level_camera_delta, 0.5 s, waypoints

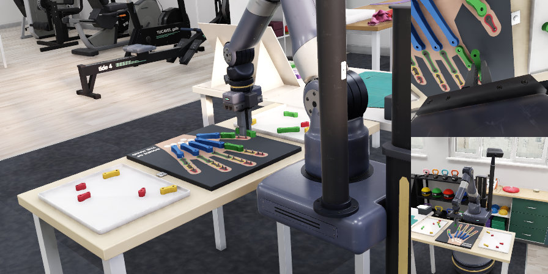R 65 510 1539, 1 100 0, 76 -1 65, 10. Base. Camera 1375, -3 32 95, 100 10 0

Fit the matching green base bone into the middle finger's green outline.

R428518454500499501490 B500500500
